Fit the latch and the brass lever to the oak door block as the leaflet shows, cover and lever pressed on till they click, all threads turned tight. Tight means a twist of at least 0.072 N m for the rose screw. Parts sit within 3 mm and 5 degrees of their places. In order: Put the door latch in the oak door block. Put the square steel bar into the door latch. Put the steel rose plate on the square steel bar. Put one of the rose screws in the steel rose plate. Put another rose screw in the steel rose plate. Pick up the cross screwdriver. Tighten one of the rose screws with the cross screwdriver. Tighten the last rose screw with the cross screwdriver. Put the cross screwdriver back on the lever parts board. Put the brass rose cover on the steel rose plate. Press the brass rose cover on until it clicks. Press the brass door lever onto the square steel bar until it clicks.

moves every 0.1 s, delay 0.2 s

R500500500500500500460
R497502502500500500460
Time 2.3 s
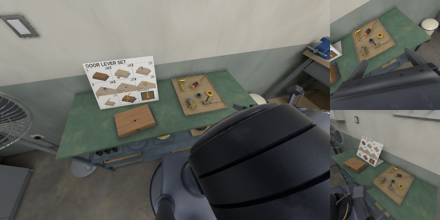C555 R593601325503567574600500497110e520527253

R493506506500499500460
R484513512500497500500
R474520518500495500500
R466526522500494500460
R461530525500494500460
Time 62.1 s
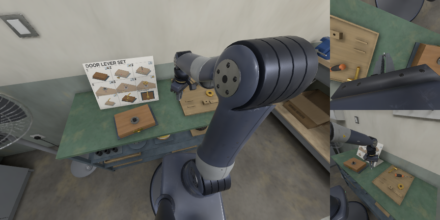C555 R518625356502600495438498422008e535528287

R445484480502481503500
R445484479502481503500
R445486478502481504500
R444491477502479504500
R444497477502477503500
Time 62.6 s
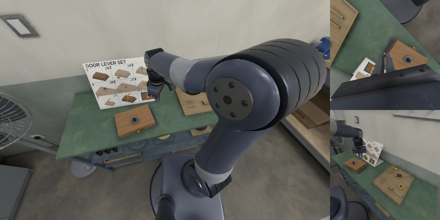C555 R488616345498600499470499405008e530527279

R447507479502475501500
R450518481501473500500
R457531485500474498500
R465539489500476497500
R476540493500482498500
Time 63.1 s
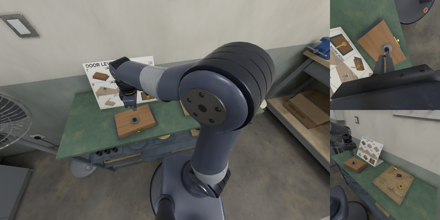C555 R459620333497600500516501401008e521528280

R486535496500488499500
R494526498500494499500
R498518499
R501510500
R501504500
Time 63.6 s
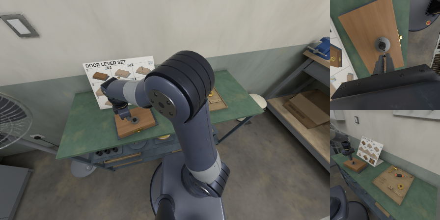C555 R449638330501600500540499409008e507535287

R501501500
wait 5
R501499500
R502499500
hold
R501500500
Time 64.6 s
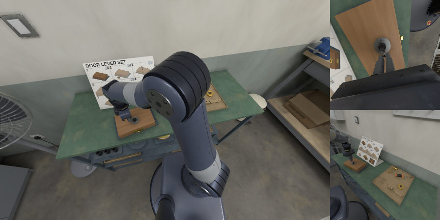C555 R450640331501600500540499408008e506536288

hold
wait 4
R501500500
R501502500498500500500
R500503500
R500504500498500499500
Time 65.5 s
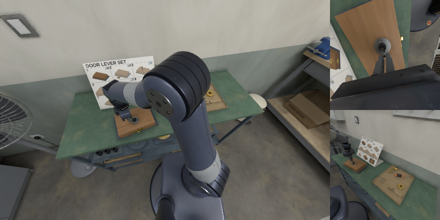C555 R450640331501600500540499408008e506536288

R501503500498500499500
R501503500
R501503500
R501503500
R501502500
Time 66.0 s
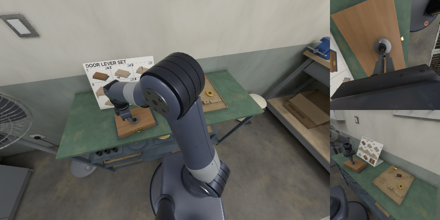C555 R450642331502600496540495409008e504537290

R501501499
R501502499
R501503500
R501503500
R501503499
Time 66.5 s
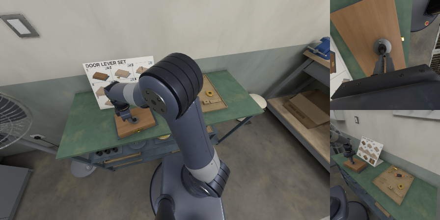C555 R450644331502600496540496409008e503537290

R501503499
R501503500
R501502500
R501499500
hold
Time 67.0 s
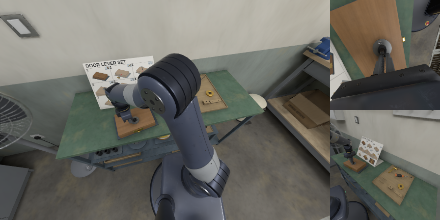C555 R450646331502600496540495409008e503538291

hold
hold
hold
hold
R501499500500500500510
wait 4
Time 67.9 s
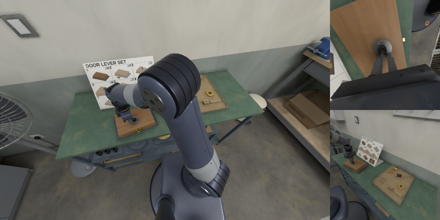C555 R450646331502600496540496409018e503538291

hold
R501493500
R502484500500500500536
R506476503501499499500
R514472508502498497500
R530478520505496494500
R544487531508495491500
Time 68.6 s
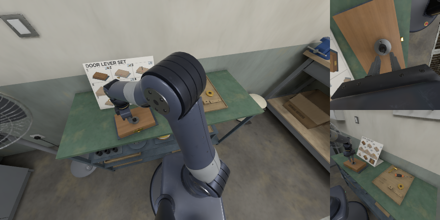C555 R451640331503600497541496409033e505536289

R550495537508495489500
R552500539508495489500
R552502540508495490500
R551503540508495490500
R551504540508495491500
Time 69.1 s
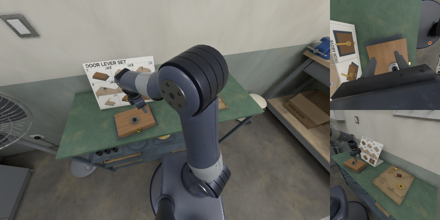C555 R473634348518598510548500412054e513534290

R551505540508495491500
R551505540508495491500
R552506540508495491500
R551506539508495491500
R551505539507495491500
